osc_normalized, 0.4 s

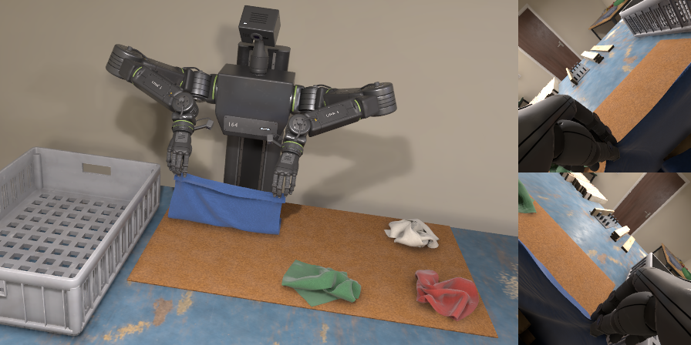R 545 -140 152, 14 2 -99, 98 14 14, 0, tips 12 35 106, 18 44 106, 2 40 106, -10 38 102, -23 40 91. L 556 140 137, 15 -2 -99, -98 14 -15, 0, tips 14 -37 105, 18 -48 105, 5 -43 107, -11 -38 102, -23 -40 92. Base. Camera 1905 178 807, -91 -7 -41, -12 99 10

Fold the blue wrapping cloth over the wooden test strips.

[-0.281, -0.002, -0.097, 0.017, -0.056, 0.054, 1.00, 0.000, 0.000, 0.000, 0.000, 0.000, 0.000, 0.000, 0.000, 0.000, 0.000, 0.000, 0.000, 0.000, 0.000, 0.000, -0.248, 0.003, -0.078, -0.010, -0.060, -0.052, 1.00, 0.000, 0.000, 0.000, 0.000, 0.000, 0.000, 0.000, 0.000, 0.000, 0.000, 0.000, 0.000, 0.000, 0.000, 0.000, 0.000, 0.000, 0.000]
